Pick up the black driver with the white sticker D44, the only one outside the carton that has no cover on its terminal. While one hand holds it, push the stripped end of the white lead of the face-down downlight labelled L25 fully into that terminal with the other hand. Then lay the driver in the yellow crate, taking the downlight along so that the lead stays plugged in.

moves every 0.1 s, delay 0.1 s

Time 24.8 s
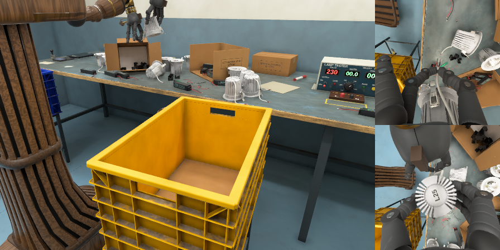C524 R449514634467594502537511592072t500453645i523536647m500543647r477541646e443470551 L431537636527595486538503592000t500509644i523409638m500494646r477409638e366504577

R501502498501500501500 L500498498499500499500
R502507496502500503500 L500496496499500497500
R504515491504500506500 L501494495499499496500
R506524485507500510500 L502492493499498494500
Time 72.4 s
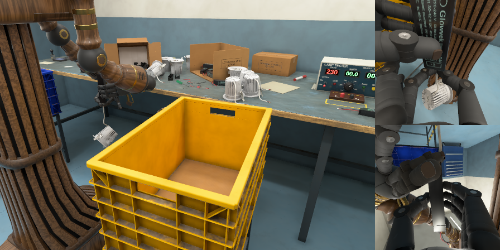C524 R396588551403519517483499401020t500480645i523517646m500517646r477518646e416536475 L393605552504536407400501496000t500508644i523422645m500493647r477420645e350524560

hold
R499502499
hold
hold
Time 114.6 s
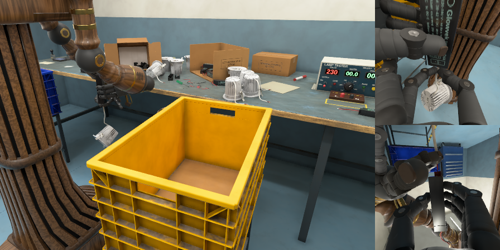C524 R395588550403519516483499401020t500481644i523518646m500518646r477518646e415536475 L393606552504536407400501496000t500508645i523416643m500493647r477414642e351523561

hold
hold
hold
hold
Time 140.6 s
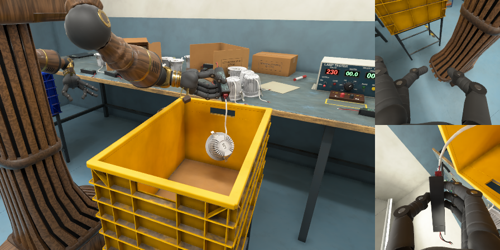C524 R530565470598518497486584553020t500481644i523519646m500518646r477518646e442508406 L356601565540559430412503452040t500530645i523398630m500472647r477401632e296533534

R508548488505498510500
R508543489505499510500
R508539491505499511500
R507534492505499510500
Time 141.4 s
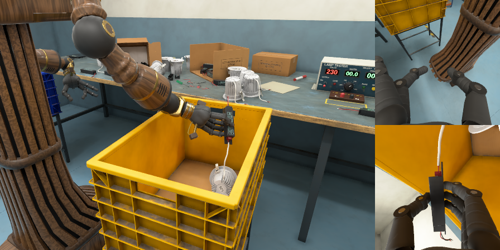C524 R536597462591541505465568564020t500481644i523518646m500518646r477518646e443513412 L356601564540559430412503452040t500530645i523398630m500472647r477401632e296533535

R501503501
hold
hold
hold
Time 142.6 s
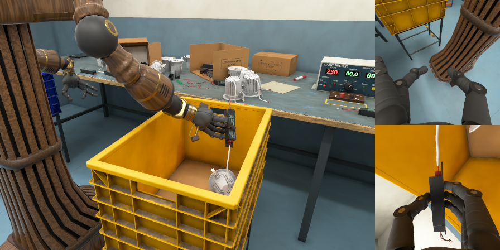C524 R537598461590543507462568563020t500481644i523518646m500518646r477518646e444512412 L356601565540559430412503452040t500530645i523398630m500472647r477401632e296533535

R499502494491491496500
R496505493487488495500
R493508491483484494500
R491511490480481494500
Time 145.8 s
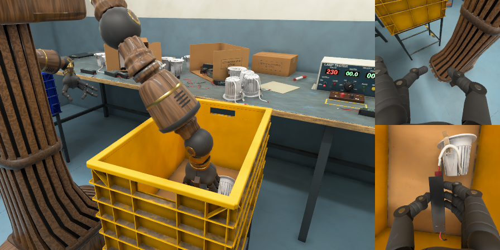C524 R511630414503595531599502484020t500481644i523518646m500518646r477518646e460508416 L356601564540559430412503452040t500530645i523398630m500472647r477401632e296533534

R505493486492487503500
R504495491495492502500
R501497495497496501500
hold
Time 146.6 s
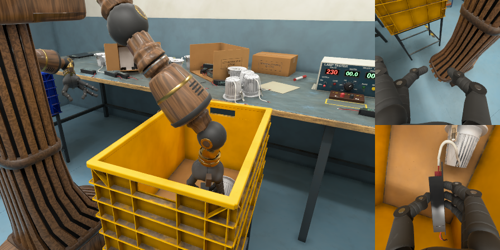C524 R512628409496597522600505497020t500481644i523518647m500518646r477518646e463506417 L356601564540559430412503452040t500530645i523398630m500472647r477401632e296534534

R501499501
L499500500
hold
hold
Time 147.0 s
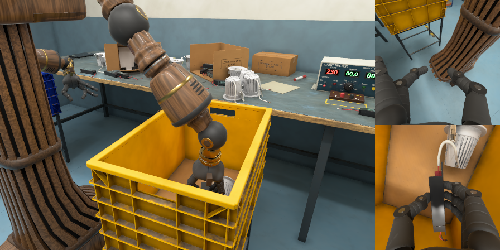C524 R513628409496597522600505498020t500481644i523518647m500518646r477518646e463506417 L356601565540559430412503452040t500530645i523398630m500472647r477401632e296533534

hold
R496501498500501500500
R493503497500502500500
R490506498500504500500
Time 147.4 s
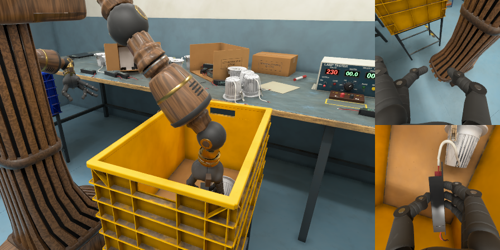C524 R511629409496597522600505496020t500481644i523518647m500518646r477518646e462506416 L356601565540559430412502452040t500530645i523398630m500472647r477401632e296533534

R488509498500506500500
R487510498500506500500
R487509498500506500500
R489507498500505500500
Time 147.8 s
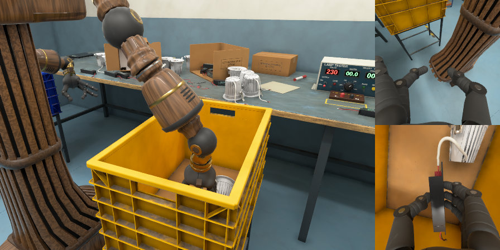C524 R506633408498597523599505487020t500481644i523518647m500518646r477518646e459509416 L356601564540559430412503452040t500530645i523398630m500472647r477401632e296533534

R493504499500503500500
hold
hold
R500500500
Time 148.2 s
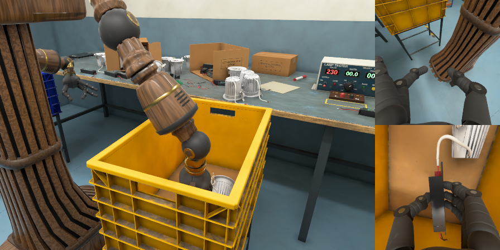C524 R504634408499597523599505484020t500481644i523518647m500518646r477518646e458509416 L356601564540559430412503452040t500530645i523398630m500472647r477401632e296533534

hold
hold
hold
hold
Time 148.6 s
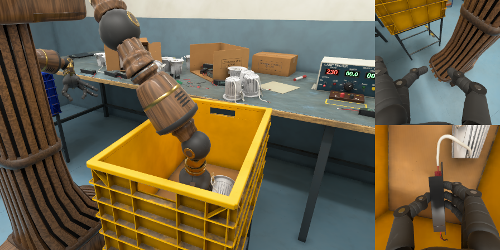C524 R504634408499597523599505484020t500481644i523518647m500518646r477518646e458509416 L356601564540559430412503452040t500530645i523398630m500472647r477401632e296533534

R500501500 L500501500
R500506500e500506499 L500506500e500506500
R500513500e499513497 L500514500e499515500
R500520499e500521501 L500520500e500520500
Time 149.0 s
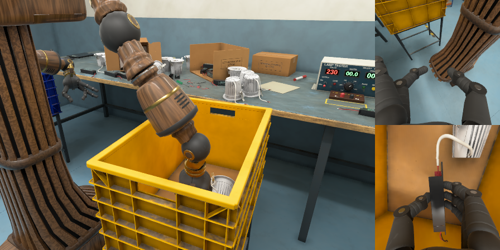C524 R504638408499597523599505484020t500481644i523518647m500518646r477518646e458512416 L356604565540559430412503452040t500530645i523398630m500472647r477401632e296537535

R501525499e503527511 L500524500e502521501
R500526500e503528513 L500525500e502521501
R499521500e500522502 L500521500e500520500
R500519499e499518498 L500519500e500520500
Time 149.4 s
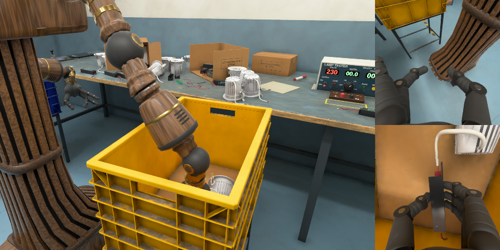C524 R504649408499597523599505484020t500481644i523518647m500518646r477518646e459524420 L356615564540559430412503452040t500530645i523398630m500472647r477401632e297546535

R501519499e500520499 L500520500e500520500
R500519499e500520499 L500520500e500520500
R500517499e498516494 L500517500e498519499
R500511500e497509486 L500511500e496517498
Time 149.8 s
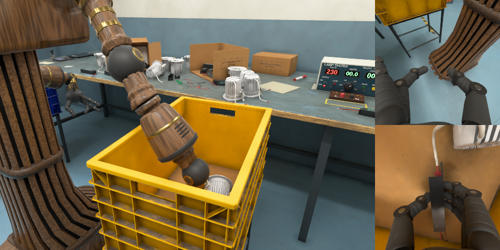C524 R504657408499597523599505484020t500481644i523518647m500518646r477518646e458532419 L356624565540559430412503452040t500530645i523398630m500472647r477401632e297555535

R500504500e498503490
R500500500 L499500499
L499500500
hold
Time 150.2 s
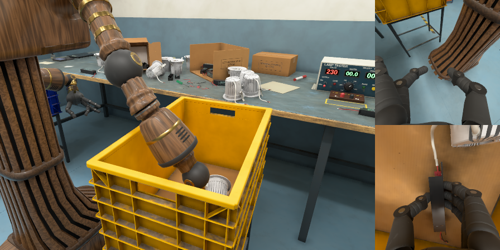C524 R504658408499597523599505484020t500481644i523518647m500518646r477518646e458533416 L355624564540559430412502452040t500530645i523398630m500472647r477401632e296557534

hold
hold
hold
hold
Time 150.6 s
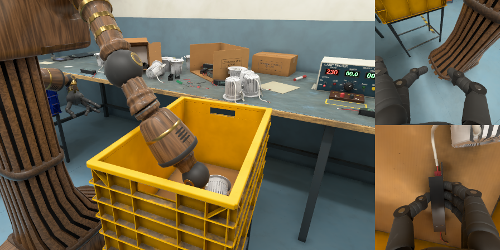C524 R504658408499597523599505484020t500481644i523518647m500518646r477518646e458533416 L355625565540559430412503452040t500530645i523398630m500472647r477401632e296557534

hold
hold
hold
hold
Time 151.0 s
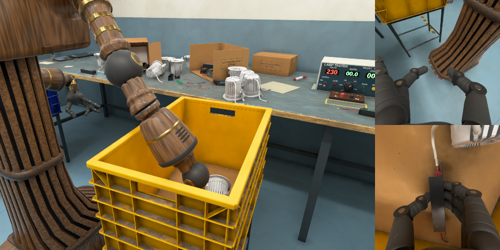C524 R504658408499597523599505484020t500481644i523518647m500518646r477518646e458533416 L356625565540559430412503452040t500530645i523398630m500472647r477401632e296557534

hold
Rt500528487i500482493
hold
hold
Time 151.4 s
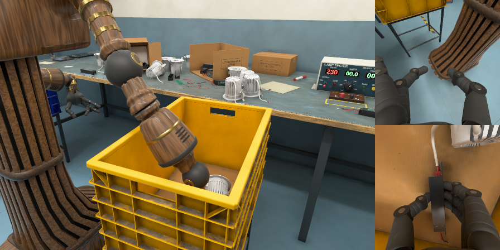C524 R504658408499597523599505484020t500480644i523518647m500518646r477518646e458533416 L356625565540559430412503452040t500530645i523398630m500472647r477401632e296557534

hold
hold
hold
R500501500
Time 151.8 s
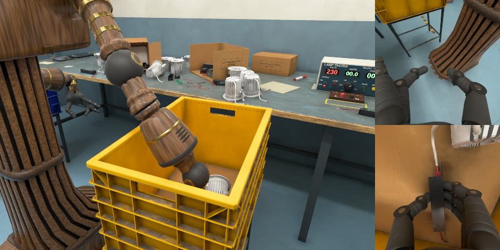C524 R504658408499597523599505484020t500480645i523518646m500518646r477518646e458533416 L356625565540559430412503452040t500530645i523398630m500472647r477401632e296557534

R500502500
R500502500
Rt500522491i500486495m500487496r500486495
Rt500508498i500495499m500495499r500495499
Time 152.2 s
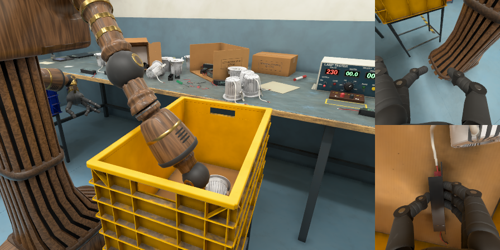C524 R504659408499597523599505484020t500480645i523518646m500518646r477518646e458534417 L356625565540559430412502452040t500530645i523398630m500472647r477401632e296557534

Rt500499500i500501500m500501500r500501500
R500500500t500498500i500502500m500502500r500502500 L500500500
Rt500498499i500504500m500504500r500504500
Rt500497499i500505500m500505500r500505500
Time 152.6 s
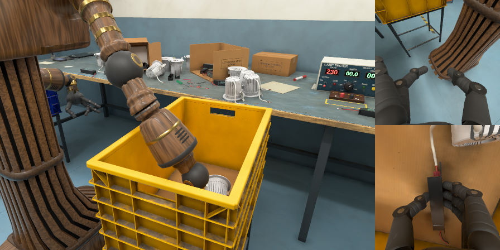C524 R504659407499597523599505485026t500477645i523520647m500520647r477519646e458534417 L356625565540559430412503452040t500530645i523398630m500472647r477401632e296557534

Rt500491499i500510500m500510500r500512501
Rt500490500r500514501
R500500500t500491500r500514501
Rt500497500i500503500r500512501
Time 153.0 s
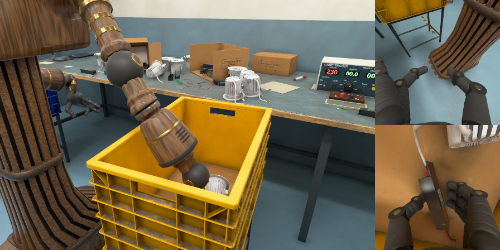C524 R504659408499597523599505484042t500469645i523528647m500528647r477527646e458534417 L355625565540559430412503452040t500530645i523398630m500472647r477401632e296557534

hold
Rt500501500r500508501
hold
Rt500501500
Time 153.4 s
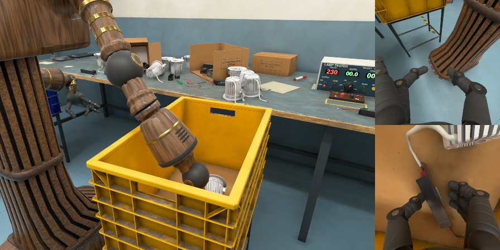C524 R504659408499597522599505484045t500467645i523530647m500530647r477532646e458533417 L355625565540559430412503452040t500530645i523398630m500472647r477401632e296557534

hold
Rt500501500r500505502
hold
R500498500r500504502e500498501 L500496500e500497500
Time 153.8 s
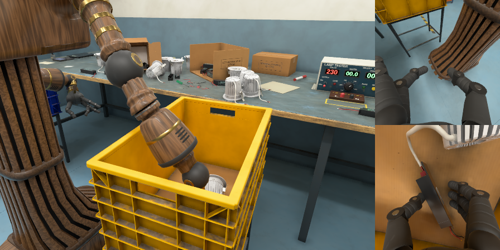C524 R504658408499597522599505484045t500467645i523530647m500530647r477532646e458533417 L355625565540559430412503452040t500530645i523398630m500472647r477401632e296557534

R499492500t500501500e500492502 L500490500e500491500
R500485500r500499500e500486502 L500485500e500484500
R500479500r500495499e500479498 L500480500e499481499
R500474500r500494499e498473490 L500475500e498480499
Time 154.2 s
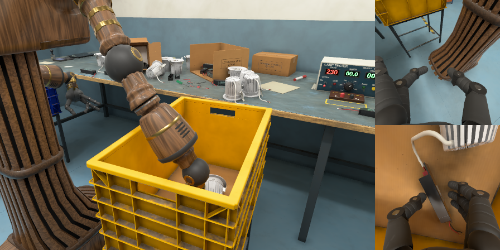C524 R504652408499597523599505484044t500468645i523530647m500530647r477534647e458527416 L356618565540559430412503452040t500530645i523398630m500472647r477401632e296551534

R499475500e498474491 L500475500e498480499
R499479500e499478497 L500479499e499480500
R500480500e500481500 L500481500e500480500
R500480500e500480500 L500480500e500480500
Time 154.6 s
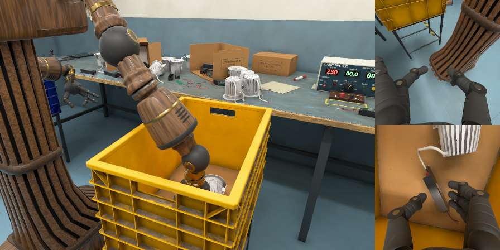C524 R504643408499597523599505484044t500468645i523530647m500530647r477530647e457519414 L356609564540559430412503452040t500530645i523398630m500472647r477401632e295544534

R500481500e500482502 L500481500e500480500
R500481500e500482502 L500481500e500480500
R500480500e500481500 L500480500e500480500
R500480500e500480500 L500480500e500480500
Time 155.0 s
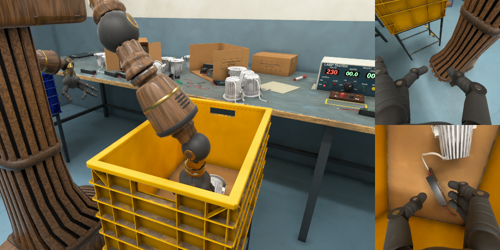C524 R504633408499597523599505484044t500468645i523530647m500530647r477530647e457508414 L356599565540559430412503452040t500530645i523398630m500472647r477401632e295533534

R500480500e500480500 L500480500e500480500
R500480500e500480500 L500480500e500480500
R500481500e500482502 L500481500e500480500
R500481500e500481501 L500481500e500480500
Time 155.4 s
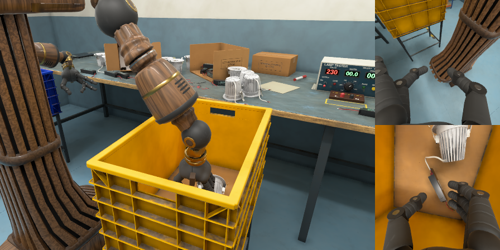C524 R504625408499597523599505484044t500468645i523530647m500530647r477530647e458499414 L356590564540559430412503452040t500530645i523398630m500472647r477401632e295524534

R499482500e500483503 L500483500e501481500
R500486500e502489512 L500487500e503481501
R500493500e502495511 L500493500e502488501
hold
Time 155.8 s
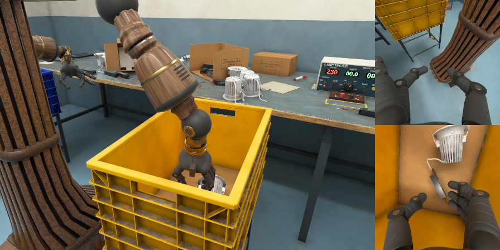C524 R504619408499597523599505484044t500468645i523530647m500530647r477530647e458494418 L356585565540559430412503452040t500530645i523398630m500472647r477401632e296517535

hold
hold
hold
R500499500
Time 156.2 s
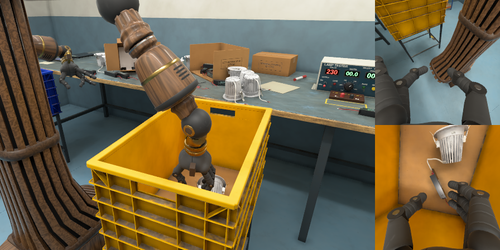C524 R504619407499597523599505484044t500468645i523530647m500530647r477530647e458494417 L356585564540559430412503452040t500530645i523398630m500472647r477401632e296517534

R502494503502499501500
R505487506504497503500
R508478511506494506500
R509470515508492508500
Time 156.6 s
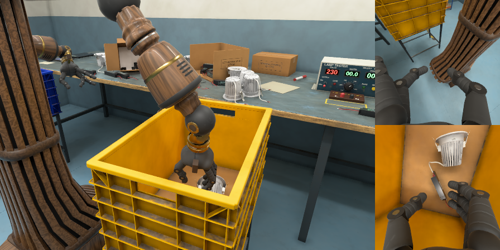C524 R506613410493596528599510490044t500468645i523530647m500530647r477530647e461491416 L356585565540559430412503452040t500530645i523398630m500472647r477401632e296517534

R509463519509491510500
R510457522510490511500
R509454524510489511500
R508454524510488511500
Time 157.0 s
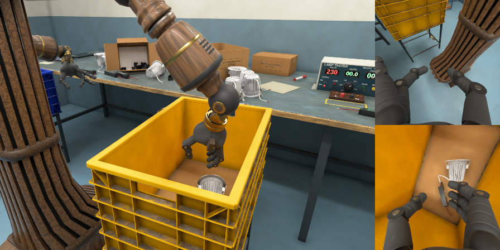C524 R510595420474589538596526507044t500468645i523530647m500530647r477530647e468481412 L356585565540559430412503452040t500530645i523398630m500472647r477401632e296517535

R508454523509488511500
R507454522508489510500
R505459519507490509500
R503466515506491508500
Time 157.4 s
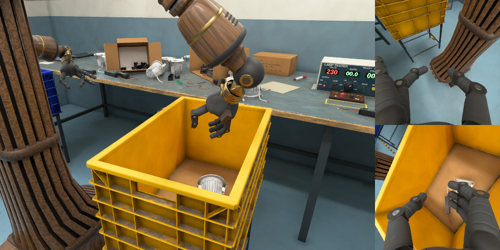C524 R512577429456580542590536525044t500468645i523530647m500530647r477530647e475473412 L356585565540559430412503452040t500530645i523398630m500472647r477401632e296517535

R502475512504494505500
R501483507502496503500
R501491503502498502500
R500497501501499501500
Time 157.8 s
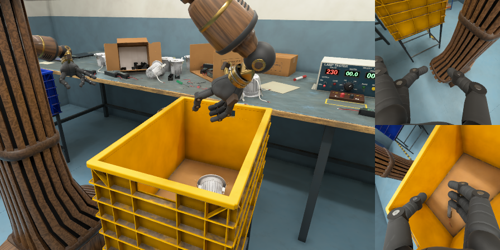C524 R513567433447574542584541535044t500468645i523530647m500530647r477530647e479468412 L356585565540559430412503452040t500530645i523398630m500472647r477401632e296517534

hold
hold
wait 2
R500500501
hold
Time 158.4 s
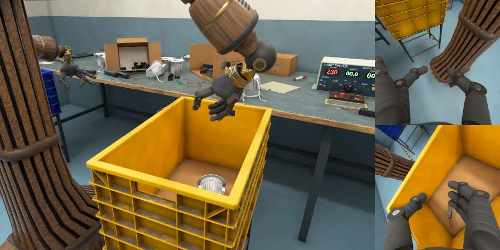C524 R513567433447574542584541535044t500468645i523530647m500530647r477530647e479468413 L356585565540559430412503452040t500530645i523398630m500472647r477401632e296517534

hold
hold
hold
hold
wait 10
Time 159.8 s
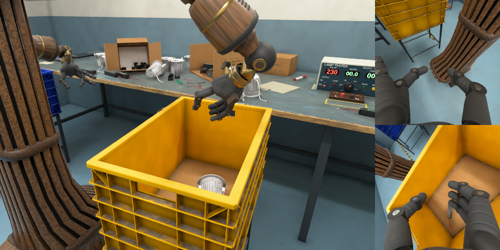C524 R513567433447574542584541535044t500468645i523530647m500530647r477530647e479468413 L356585565540559430412503452040t500530645i523398630m500472647r477401632e296517534

done
